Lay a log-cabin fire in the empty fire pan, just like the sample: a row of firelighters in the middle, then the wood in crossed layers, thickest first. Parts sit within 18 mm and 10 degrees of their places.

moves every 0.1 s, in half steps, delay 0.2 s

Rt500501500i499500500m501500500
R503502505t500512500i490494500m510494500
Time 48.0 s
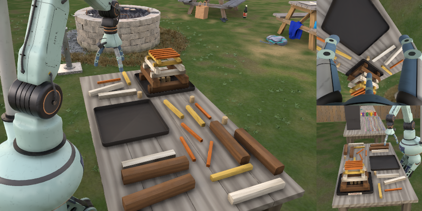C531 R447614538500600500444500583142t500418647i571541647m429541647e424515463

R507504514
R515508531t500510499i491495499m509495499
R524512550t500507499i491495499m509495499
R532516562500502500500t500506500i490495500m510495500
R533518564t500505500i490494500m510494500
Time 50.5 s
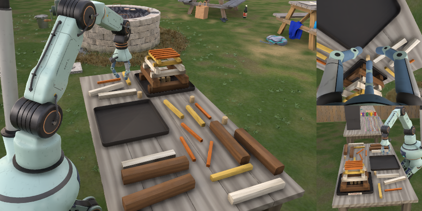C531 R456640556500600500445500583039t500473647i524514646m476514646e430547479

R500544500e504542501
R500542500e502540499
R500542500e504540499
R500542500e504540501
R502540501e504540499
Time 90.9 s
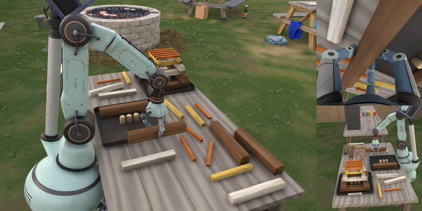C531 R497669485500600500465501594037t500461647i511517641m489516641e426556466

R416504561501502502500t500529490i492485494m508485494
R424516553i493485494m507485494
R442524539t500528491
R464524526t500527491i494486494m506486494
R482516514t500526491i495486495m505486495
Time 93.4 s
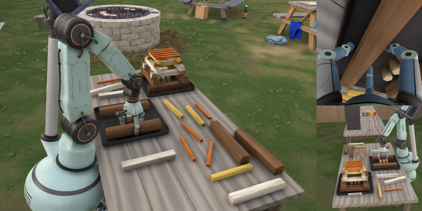C531 R472682503500600500467500594076t500453647i539524646m461524646e430555461

R508454500
R528450503500502500500t500499499i502501500m498501500
R557452502500508500500
R583456499500518500500
R596462496500530500500
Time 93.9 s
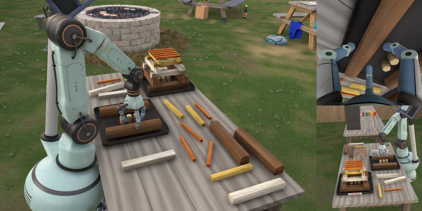C531 R477671503500600500468500595077t500453647i540523646m460523646e425555459

R604470490500540500500
R607478484498546499500
R608482482498552499500
R608488481498554499500
R607492476501554498500
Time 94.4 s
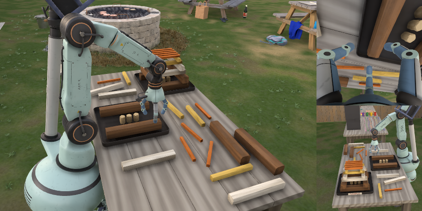C531 R503662501499600500501500600079t500453646i541524646m459524646e437557470

R607494476501552498500
R605496476499552498500
R605498476499552498500
R608500474499552498500
R606500474500552500500
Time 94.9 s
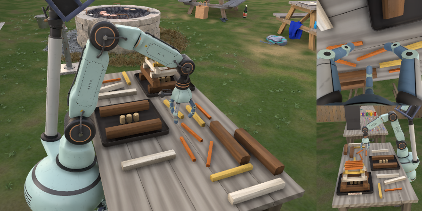C531 R532660495499600500550500587079t500453646i541524646m459524646e458564475

R608502472500554500500
R606504472499552498500
R604508473499548498500
R604514473501544498500
R600522474501536498500
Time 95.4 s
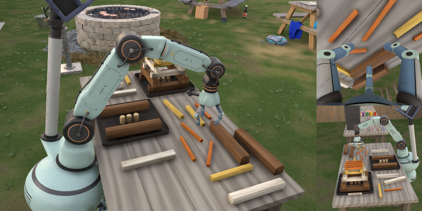C531 R561660487499600500585501553079t500453646i541524646m459524646e481578476

R591528476501524498500
R569528483499512498500
R542526488
R522516495501502498500
R509506498
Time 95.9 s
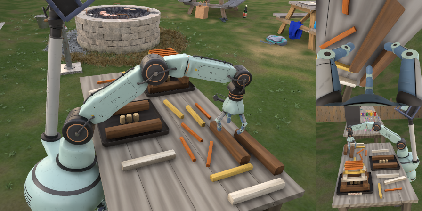C531 R584667481499600500595501531079t500453646i541524646m459524646e499597473

hold
hold
hold
R499524502
R498550499t500506500i495497500m505497500
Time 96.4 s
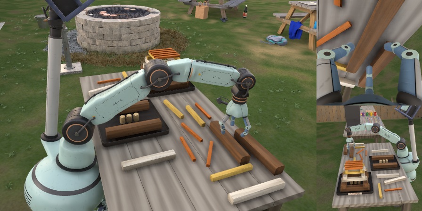C531 R586668481500600500595500530079t500453646i541524646m459524646e500598473

R498560499t500512500i490494500m510494500
R500554500t500512500i490494500m510494500
R500538500t500512500i490494500m510494500
R500526500t500502500i498499500m502499500
Rt500512497i488491496m511491496
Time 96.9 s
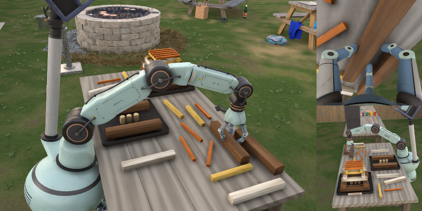C531 R586680481500600500595500530060t500461647i532519647m468520646e501600474

R500506500t500522492i478484489m522483489
Rt500527489i473480485m527480485
Rt500527489i481481489m519481489
Rt500532488i488480492m512480492
Rt500531489i492479494m507479494
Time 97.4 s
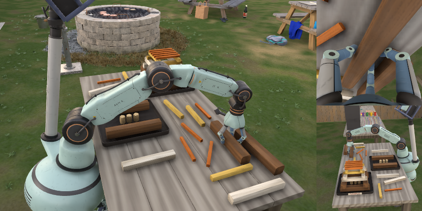C531 R586682481500600500595500530043t500462647i517518642m482518642e502601474

Ri493478494m507478494
hold
R499500498i495478493m505478493
Rt500531489i497478493m503478493
Rt500530489i499478494m501478494
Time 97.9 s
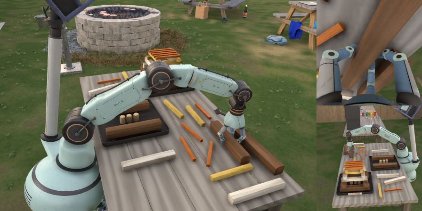C531 R586682481500600500595500530040t500461647i515516643m485517643e502601474

R500500500i500478494m500478495
R500494500i501478495m499478495
R500486500
R491470504t500532488i501477494m499477494
R474456512
R453446523t500534487
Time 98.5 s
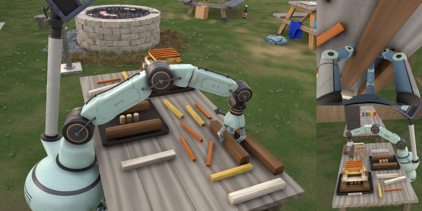C531 R586681481500600500595500530040t500460647i515515643m484515643e500599474

R434436532
R420440539
R412452545
R409462549
R406470552
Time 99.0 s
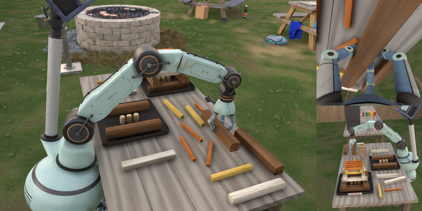C531 R570667488501600500595499530040t500459647i516515643m484515643e484580477

R406476552499498502500
R404480554
R404482554
R405482554
R404482554
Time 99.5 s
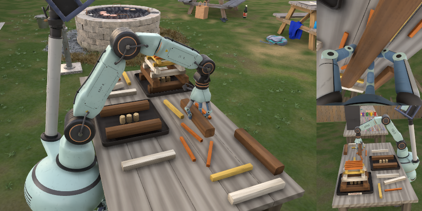C531 R544661502501600500595499531040t500459647i516515643m484515643e464567479

R404482554
R405484554499498502500
R405488556
R405492556
R405498554
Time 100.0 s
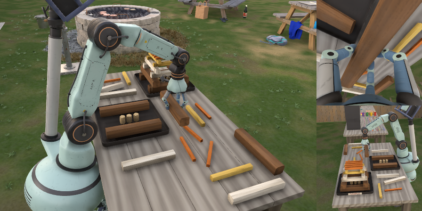C531 R518657517501600499595500532040t500459647i516515643m484515643e448560476

R410508551
R420518547
R439522538501498502500
R461520525
R481512511
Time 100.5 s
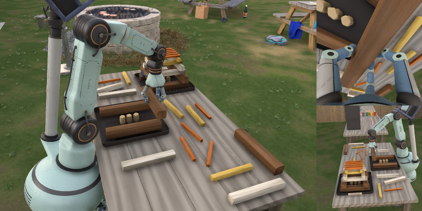C531 R495659530501600499595500532040t500459647i516515643m484515643e442558473

R493504504
hold
hold
hold
R502514501
R504528501t500535486i502478495m499478495
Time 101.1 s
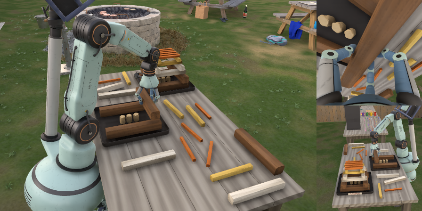C531 R491662532500600500594500533040t500459647i516515643m484515643e442558473

R504530501
R502526501t500527491i500485497m501485497
R500518500t500509498i499496499m501496499
R500512500t500499500i501500500m499500500
R500506500t500497500i503501500m497501500
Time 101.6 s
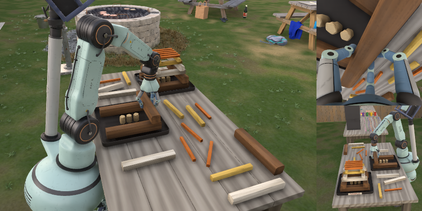C531 R491669532500600500594500533040t500459647i516515643m484515643e445560476

R500504500t500495500i505502500m495502500
Rt500489500i522508502m478508502
Rt500491500i523508503m476508503
Rt500498500i516505502m483505502
Rt500506500
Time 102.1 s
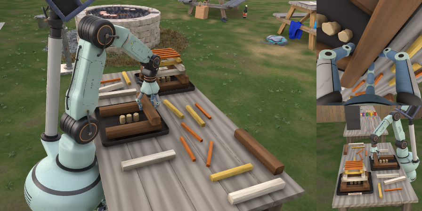C531 R491670533500600500594500533056t500452647i523518644m477519644e445560477

R500498500
R500486500
R501474498i501500501
R502460494
R508448486500502500500t500497500i503501501m497501501
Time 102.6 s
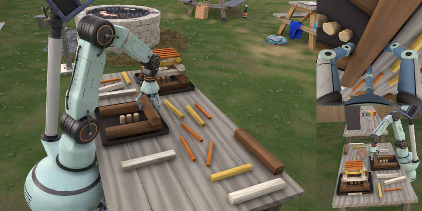C531 R491668533500600500594500533076t500453647i539523646m460523646e444559476

R527444468500508500500i503501500
R545448447499516502500
R562452437499532504500
R572458436499546504500
R575470443497556503500
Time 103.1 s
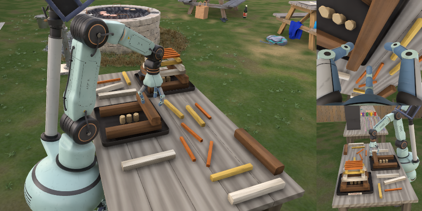C531 R498655524499600500597501524082t500451647i542524647m458524647e440558471

R573480449497560505500
R571486456498562506500
R571490458501562504500
R570494462501562504500
R572496463501562504500
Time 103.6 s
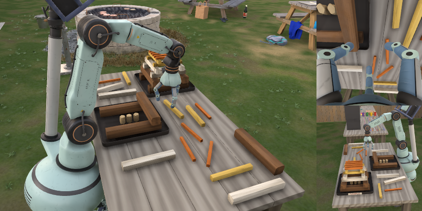C531 R516648511494600501597506476082t500451647i543525647m458524647e445559474

R572500463501562502500
R572500463503562503500
R571502465503560503500
R573504465503562503500
R571504465504562501500
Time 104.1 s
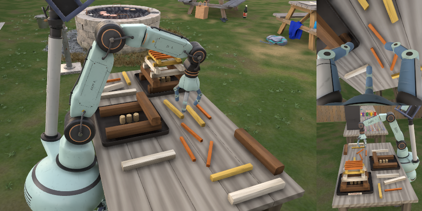C531 R537647500492599509563511423082t500451647i543525647m458524647e461565475

R572504463504562501500
R572506463504560499500
R573508465506562500500
R571508465506562500500
R571508465504562499500
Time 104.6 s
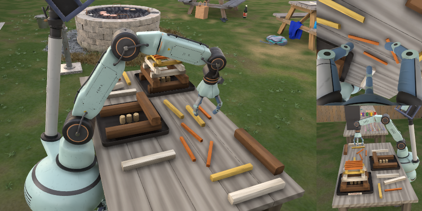C531 R557648491498599516511516402082t500451647i543525647m458524647e474572473

R572510463505562497500
R572512463505562497500
R567512464505562497500
R567514464503562495500
R569518464503562495500
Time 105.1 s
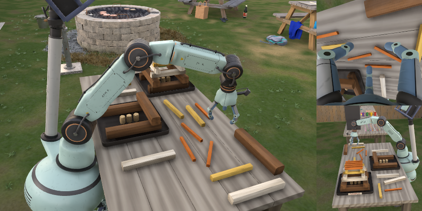C531 R576651481508598519455521413082t500451647i543525647m458524647e486580469

R572524463503562495500
R576532460503558495500
R579540456502554494500
R574552461501540496500
R562556468501524498500
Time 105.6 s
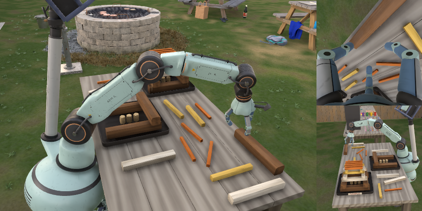C531 R596657470522597514416526451082t500451647i543525647m458524647e498593465

R541544478501512498500
R524530488499506498500
R510514494
hold
R500500500
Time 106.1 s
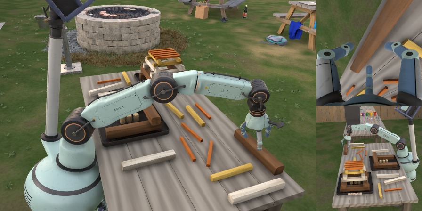C531 R608668464525596510410527467082t500451647i543525647m458524647e506606462

hold
hold
hold
R498524499
R494550498t500506500i495497500m505497500
R496560499t500512500i490494500m510494500
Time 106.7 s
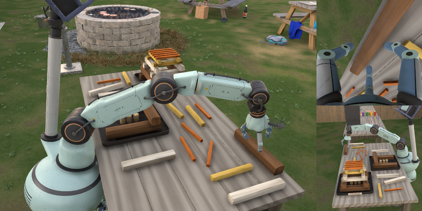C531 R609669464526596510410527467082t500451647i543525647m458524647e506606462

R498554499t500512500i490494500m511494500
R498540499t500512500i489494500m511494500
R498526499t500503499i497498499m504498499
Rt500515496i487492495m513491495
Rt500525491i476485489m524484488
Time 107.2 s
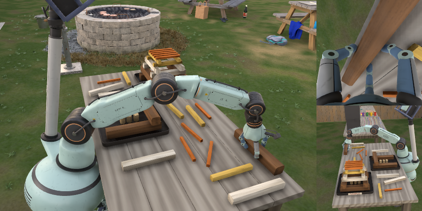C531 R608682463526596510410527466060t500459648i531519647m469519647e507607462

Rt500529489i473483486m527482485
Ri479483488m521483488
Rt500531489i482481488m518480488
R500490500t500530490i486481490m515481490
R495480503t500528491i488482491m512481491
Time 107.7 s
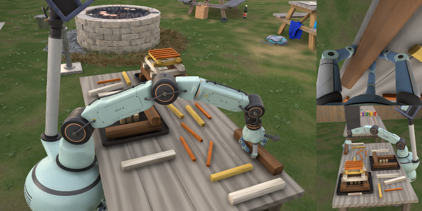C531 R608683463525596510410527467042t500462646i515520642m486520642e507608462

R475472510501498498500t500527491i491482492m509482492
R447470519501494498500t500525492i494483494m505483494
R423466528500486500500t500523493i496485495m502485496
R409462532500478500500t500522494i497486496m501486497
R403460533500466500500t500521495i498486497m500487498
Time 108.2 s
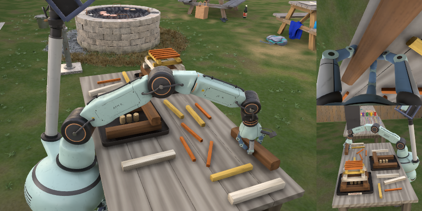C531 R600678466526596511411528464040t500462646i512520642m490519641e498594465

R400460534499454502500i499487497m499487498
R405464533499444502500t500520495i500487498
R408466530501438502500t500517495i501489499m497489499
R410466530501436502500t500516496i504490500m495490500
R412466529500438500500t500514496i505491500m494491501
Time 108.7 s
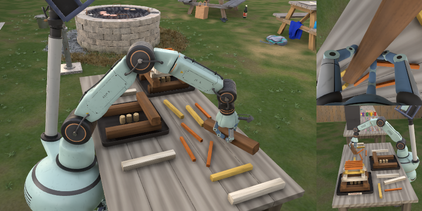C531 R574669476520596519432528432039t500462647i513519642m489519642e480575469

R412468529500438500500i505492500m494492501
R412468529501436502500t500513497
R410468528501434502500i502492499m498492499
R410470528499436502500t500514496i499492498m501492498
R408472528499436502500t500515496i498492498m502492498
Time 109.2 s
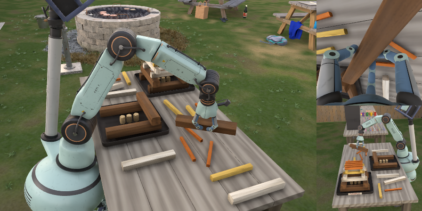C531 R550661484506596527481527406042t500462647i516519643m485519643e465566470

R410474528501436502500m502492498
R410476528502436501500t500516496m503492498
R408478528502436501500i497492498
R408480530499436502500
R408482530499436502500i500490499m499490499
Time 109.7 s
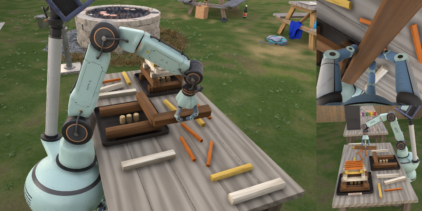C531 R527655490492596526532527409042t500462647i516519643m485519643e452561472

R408484530499436502500
R407484532501436502500
R409486532501436502500
R407488534499436502500t500515496i501491499m498491499
R405490533499436502500
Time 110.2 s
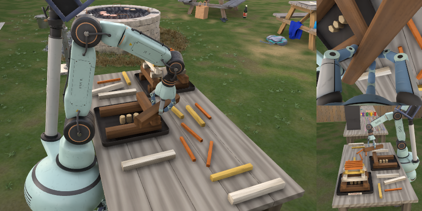C531 R499651499478596515580527446042t500462647i516519643m485519643e434556469

R405494533501436502500
R405498533501438502500
R402504535499440502500
R400512536499446502500
R400522536501454502500
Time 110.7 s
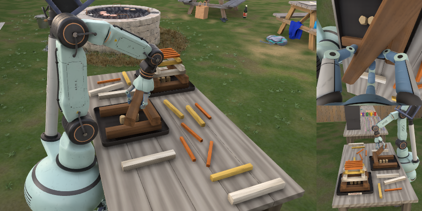C531 R475651506473596501596527495042t500462647i516519643m485519643e426555461

R407532534501468502500
R418540528501480502500
R441540522501490502500
R464530513501496502500
R484516506
